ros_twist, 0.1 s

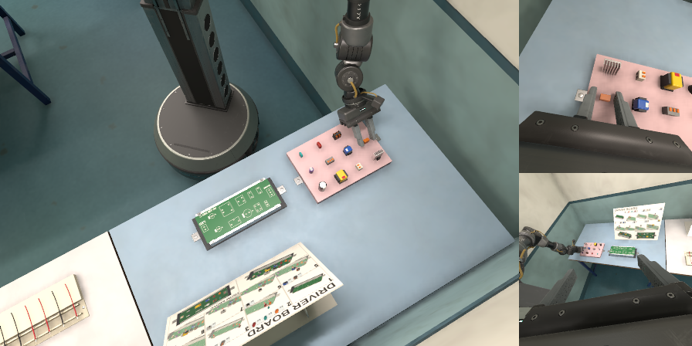R 333 48 613, 28 78 -56, 92 -39 -9, 110. L 256 747 39, 48 46 -74, 69 -72 0, 32. Camera 787 626 1037, -33 -16 -93, -26 96 -7

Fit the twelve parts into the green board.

right_twist: {linear: {x: 0.000, y: 0.000, z: 0.000}, angular: {x: 0.00, y: 0.00, z: 0.00}}
right_gripper: {position: 0.110}
left_twist: {linear: {x: 0.002, y: 0.003, z: -0.002}, angular: {x: 0.00, y: 0.00, z: 0.00}}
left_gripper: {position: 0.000}
